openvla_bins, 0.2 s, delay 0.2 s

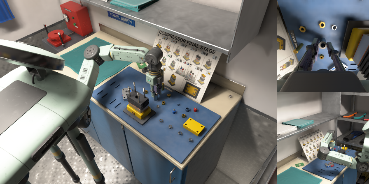R 96 4 1188, 8 71 70, -69 55 -47, 26. Base. Camera 912, -9 -71 -70

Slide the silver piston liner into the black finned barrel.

114 109 98 128 128 128 37 128 128 128
